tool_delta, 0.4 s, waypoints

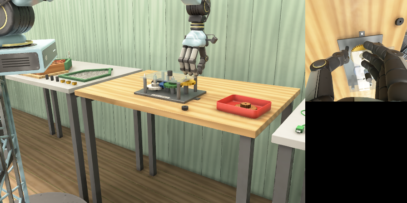R 183 263 1273, -5 100 -4, -73 -6 -68, 38, tips 0 -33 177, 30 27 178, 0 28 178, -30 27 178. Base. Camera 387, -1 30 95, 100 3 0

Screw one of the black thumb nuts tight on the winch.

R476515502499500499493t500506498i500500500m500500500r500500499 B500500500
